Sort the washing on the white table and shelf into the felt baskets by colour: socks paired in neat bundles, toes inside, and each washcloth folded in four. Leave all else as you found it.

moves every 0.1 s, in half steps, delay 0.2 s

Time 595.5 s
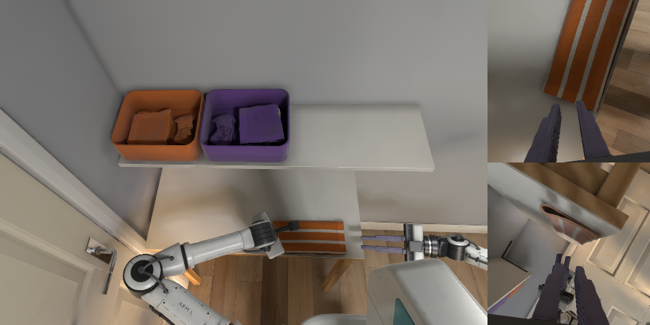C559 R572771334403519514494537407018e678717277 L504772342511595529545521413028e427693296

L527496504490468497500
L526496501489468499503
L528494502489468499500
L528496502492468498503
L529504505492468498500
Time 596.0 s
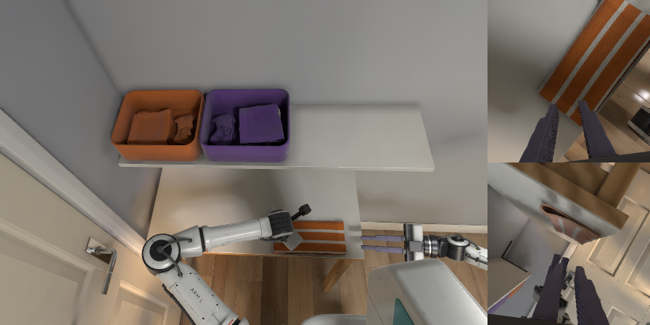C559 R572771334403519514494537407018e678717277 L511771343504598522571512430031e438691307

L530512506490468497503e541494531
L532518507490468497500e541500531
L533518505490468497503e542508529
L533518505490468497500
L533518505492468498500
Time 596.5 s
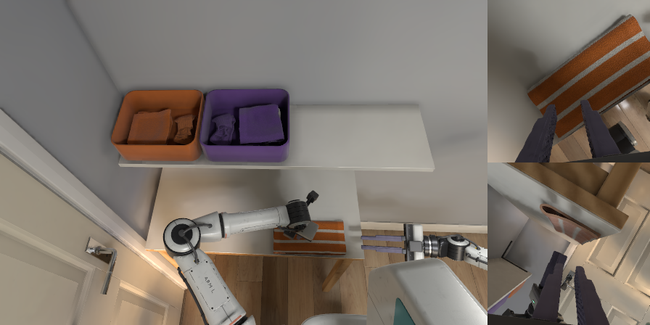C559 R572771334403519514494537407018e678717277 L520774345501599513589505455040e449691316

L535518506492468498500
L533520505490468497505
L533518505490468497500
L532520507490470497500
L524526505494480499500
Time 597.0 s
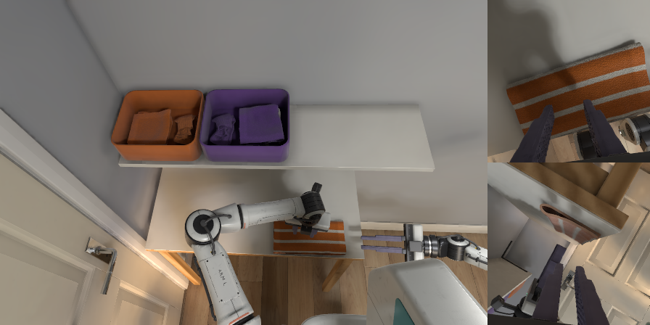C559 R572771334403519514494537407018e678717277 L529780346499600504599501485045e460695322

L513534502498490499500
L504534500
L500528500
L499516502500500500500
hold
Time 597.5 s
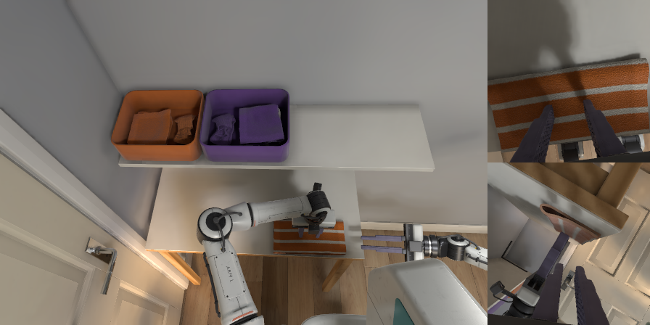C559 R572771334403519514494537407018e678717277 L533788347500600500600500495045e464700324

L500500500
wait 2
L500506500
L500510500
L500514500
L500512500
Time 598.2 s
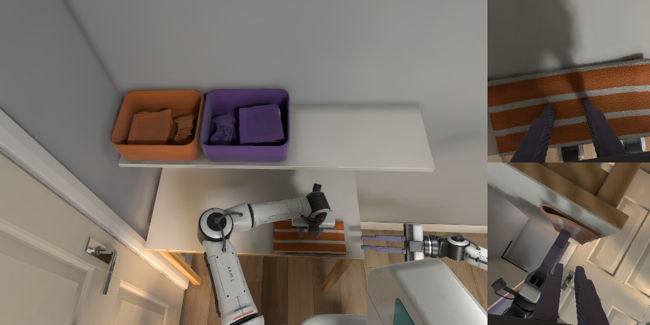C559 R572771334403519514494537407018e678717277 L533789347500600500600500495045e464701324

L500508500
hold
hold
L500506500500500500491
hold
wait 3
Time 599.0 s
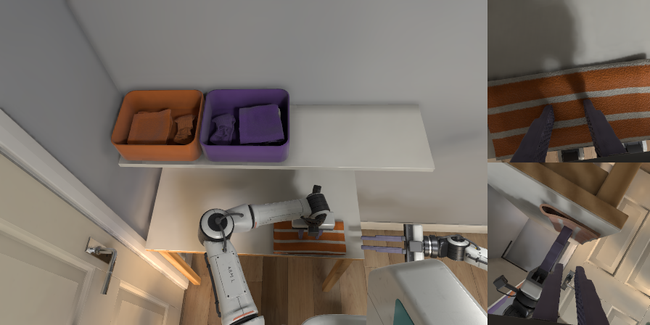C559 R572771334403519514494537407018e678717277 L533790347500600501600500495045e465702324

hold
L498506499500500500492
hold
hold
hold
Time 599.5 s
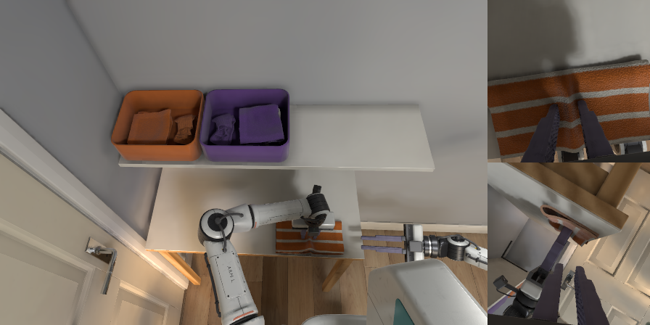C559 R572771334403519514494537407018e678717277 L533790347500600501600500495029e464702324

L498506499498500499492
hold
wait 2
L498506499499500502494
hold
hold
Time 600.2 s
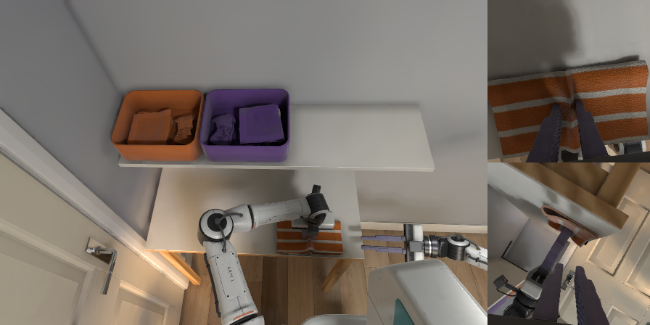C559 R572771334403519514494537407018e678717277 L533790347500600500600500495016e464702324

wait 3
L498506499500500500497
hold
hold
L498506499500500500497
hold
L498506499500500500497
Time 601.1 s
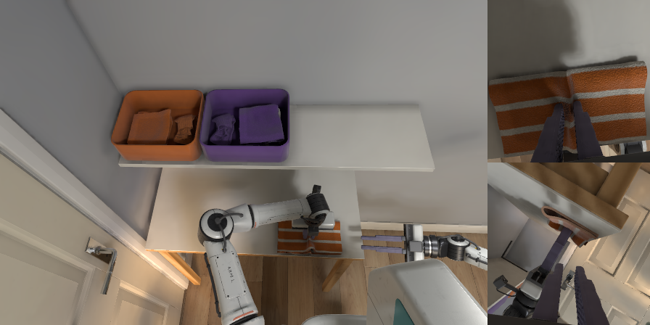C559 R572771334403519514494537407018e678717277 L533790347500600501600500495013e464702324

hold
L498508499497500501497
hold
L498506499500500500497
hold
hold
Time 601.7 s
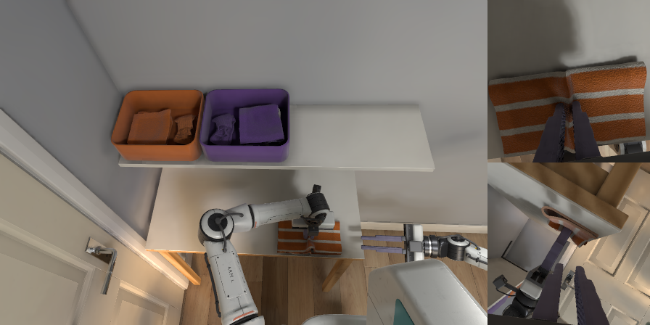C559 R572771334403519514494537407018e678717277 L533790347500600500600500495011e464702324

L498494499500500500500
L499478497504500500500
L499460497507500499500
L499446497507502499497e486464493
L500442496509508500500e492460494
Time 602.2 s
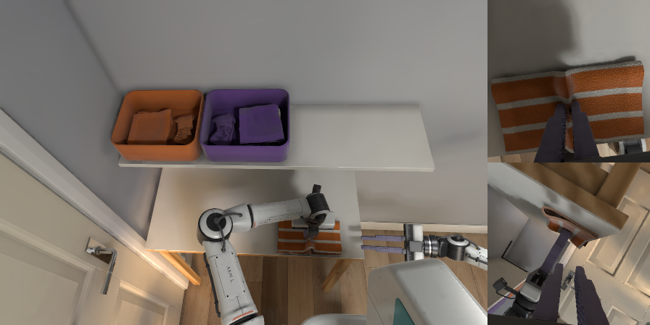C559 R572771334403519514494537407018e678717277 L533787346500600503600500495010e463699323

L500444496509512500500
L500446496509514500500
L498450495506518501500
L498462495505524503500
L496476498505528504500
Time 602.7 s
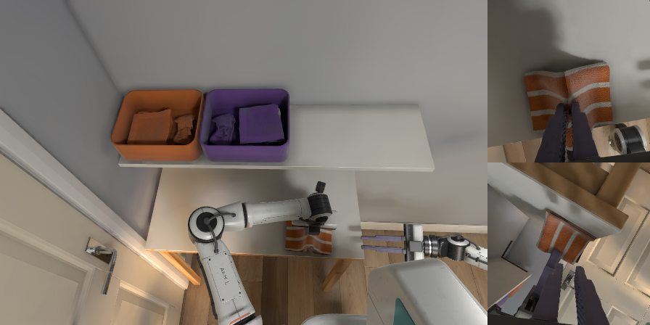C559 R572771334403519514494537407018e678717277 L533771345502599512599500485009e459690321

L495482497502532505500
L495482497502532505500
L495482497502532505500
L495484497503530504500
L495484497503530504500
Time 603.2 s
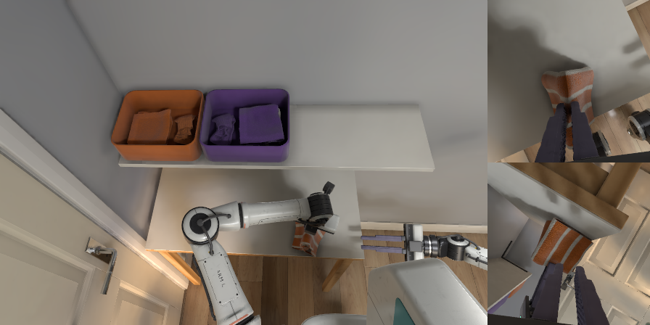C559 R572771334403519514494537407018e678717277 L531765345501599515591505459009e458687320

L495482497502532505500
L496480498502532505500
L495482497503532504500
L495484497503530504500e491486491
L493482497502530505500
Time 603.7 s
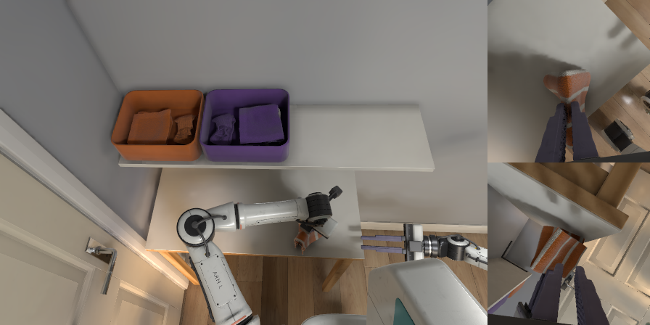C559 R572771334403519514494537407018e678717277 L530760344502599517574510434009e455685318

L483478498502530505500
L471478499504530506500
L464478500504530506500
L464476500503530508500
L462476500503532508500
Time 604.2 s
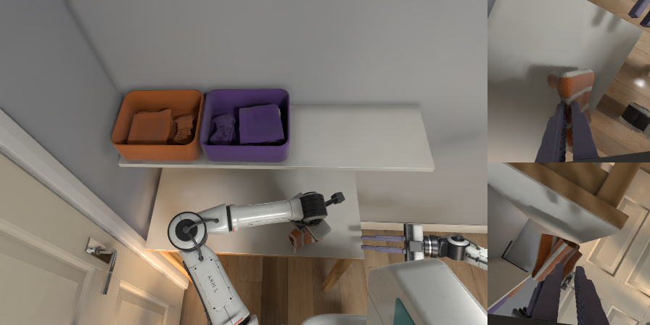C559 R572771334403519514494537407018e678717277 L525754343502598519552515416009e449682314

L462476500505532507500
L462476500505530507500
L462476500503530508500
L464476500503530508500
L464478500503530508500
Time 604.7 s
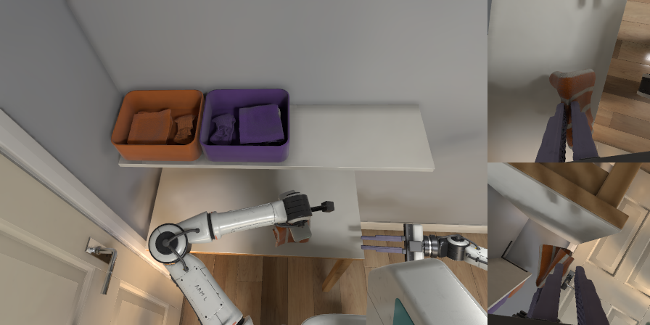C559 R572771334403519514494537407018e678717277 L514747343501597523524522405009e440681307

L466480501504526506500
L470482501504524506500
L478484500502520505500
L485488499503514504500
L493496501501506503500
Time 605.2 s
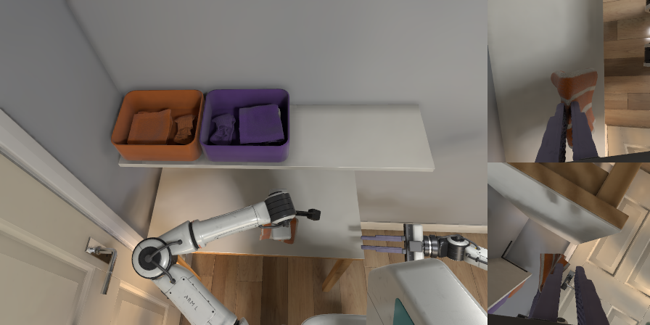C559 R572771334403519514494537407018e678717277 L505742344502597525498525403008e434682300

L498500499
hold
hold
hold
hold
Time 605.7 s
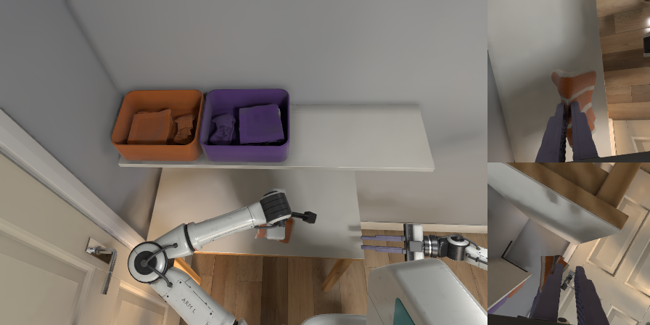C559 R572771334403519514494537407018e678717277 L504741343501597526494526404008e433682299

hold
R500498500e498492504 L500498500e499492497
R500488500e498482504 L500488500e499482497
R500474500e499472502 L500472500e499470497
R500460500e501462498 L500458500e499462497
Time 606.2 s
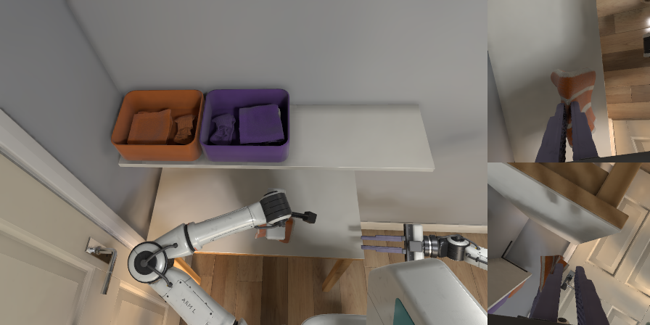C559 R572771334403519514494537407018e678715277 L504740343501597526494526404008e433680299

R500452500e502456496 L500452500e500460500
R500450500e502454496 L500452500e500458500
R500456500e501458498 L500458500e500458500
R501464498e500460500 L500462500e498460499
R500464500e499460502 L502462501e498460499
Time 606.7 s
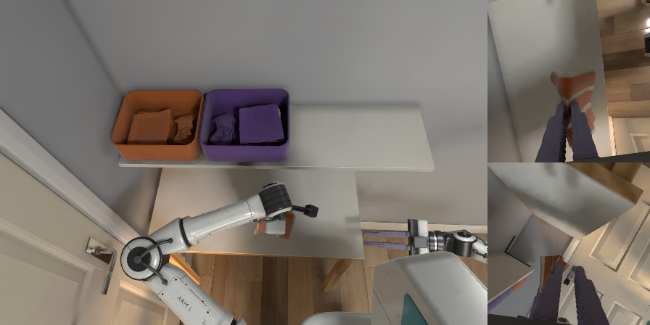C559 R572759334403519514494537408018e679704277 L504728343502597526494526404008e433669299

R500462500e500462500 L500462500e498462499
R500462500e500462500 L500462500e498462499
R500462500e500462500 L500462500e498462499
R500470500e497466501 L500470500e498466499
R500486500e496480503 L500484500e497478501
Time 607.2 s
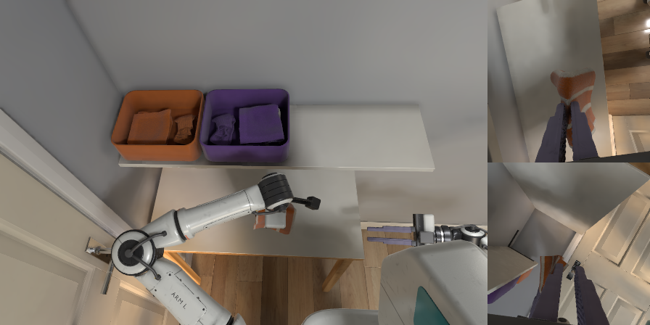C559 R572748334403519514494537407018e679693277 L504717343502597526494526404008e433658299

Le497494501
hold
hold
hold
hold
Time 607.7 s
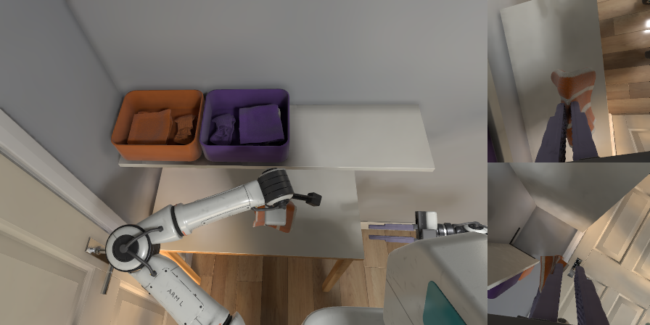C559 R572745334403519514494537407018e678691277 L504715343502597526494526404008e433655299

hold
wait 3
L487492500
L473482500503502499500
L458472500
L449468500503500499500
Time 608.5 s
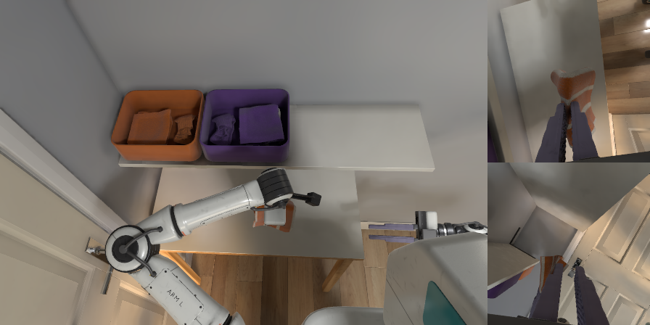C559 R572745334403519514494537407018e678690277 L502713344502597526493526404008e431656297

L445466502504500502500
L444464502504500502500
L444464502
L444464502503500499500
L444464502504500500500
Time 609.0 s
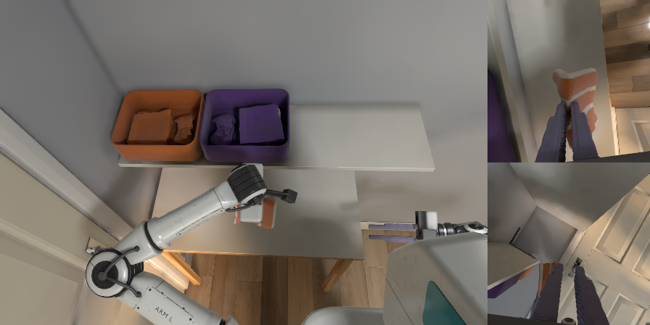C559 R572745334403519514494537407018e678690277 L488704344502596529494529405008e423658286

L445466500504500502500
L446466501504500502500
L445466502
L444464502504500502500
L444466502504500500500e490502471
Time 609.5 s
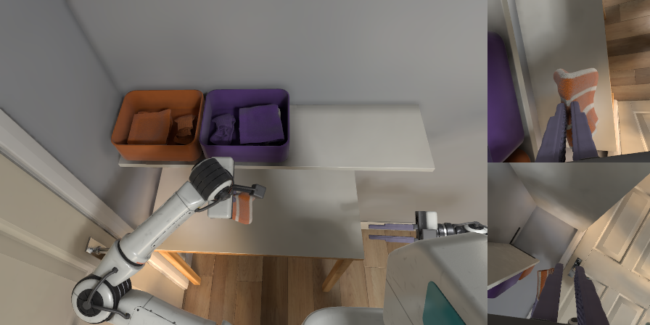C559 R572745334403519514494537407018e678690277 L472694344502595532494532406008e418662277

L444468502
L442472501502500501500
L439478502
L437480501502500501500
L437478501
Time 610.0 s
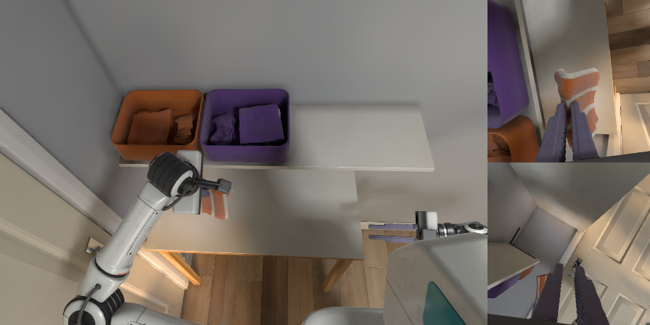C559 R572745334403519514494537407018e678690277 L456686344503594534494534406008e416663271

L437478501502500501500
L437480501
L437480501502500501500
L437480501
L437480501504500502500
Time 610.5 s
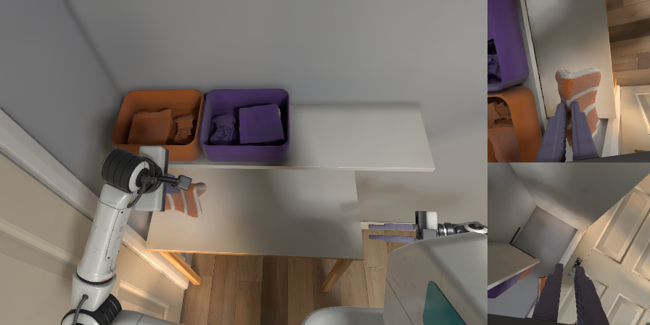C559 R572745334403519514494537407018e678690277 L439680345503594535494535407008e415665267

L439480502
L437480501
L439478502
L439478502
L444482502
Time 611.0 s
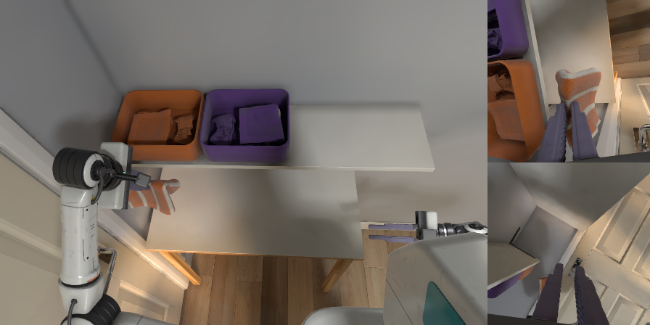C559 R572745334403519514494537407018e678690277 L421674345503593536493537407008e415664268

L453484500
L464488500504500502500
L473490500e500490496
L485494499
hold
